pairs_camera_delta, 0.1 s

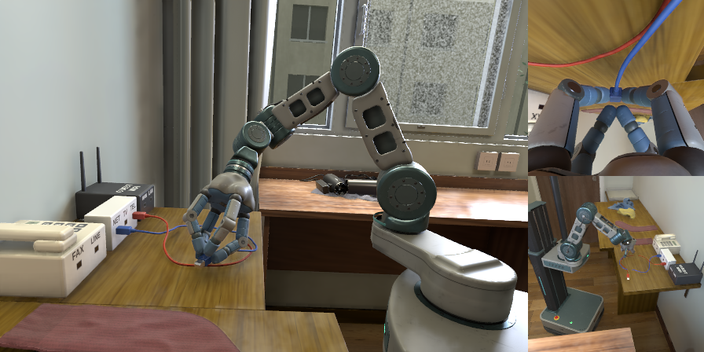R -104 135 598, -29 81 -51, 52 -32 -79, 15, tips 0 -22 155, 21 0 156, 0 12 151, -12 0 151. Base. Camera 321, 6 -98 -21

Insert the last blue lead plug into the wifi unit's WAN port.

position x=-29 y=-21 z=+18 rotation rx=-0.6 ry=+11.2 rz=+2.5 grip=+1 thumb thumb_x=+0 thumb_y=+3 thumb_z=-1 index index_x=-7 index_y=+0 index_z=-3 middle middle_x=+0 middle_y=+4 middle_z=+1 ring ring_x=-4 ring_y=+0 ring_z=+2 | base forward=+0 left=+0 turn_left=+0.0
